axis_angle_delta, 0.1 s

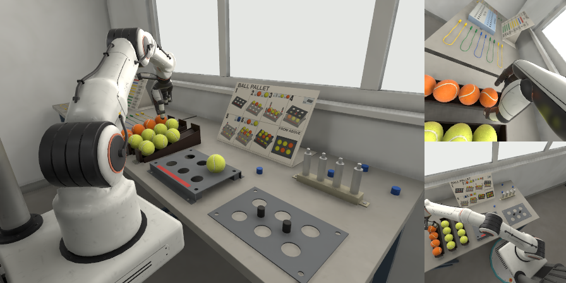R 648 582 118, -2 -1 -100, 43 90 -2, 50, tips 21 17 176, 21 116 178, 9 62 105, -14 57 94, -31 56 85. Base. Camera -85 -450 436, 69 63 -37, 66 -75 -4

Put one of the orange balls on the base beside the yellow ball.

position: 0.3 0.5 -2.3; rotation: 0.35 -0.67 -0.66 1.6; gripper: 5.0; thumb: 0.0 0.0 0.0; index: 0.0 0.0 0.0; middle: 0.0 0.0 -0.1; ring: 0.0 0.0 0.0; little: 0.0 0.0 -0.1
base: 0.0 0.0 0.0
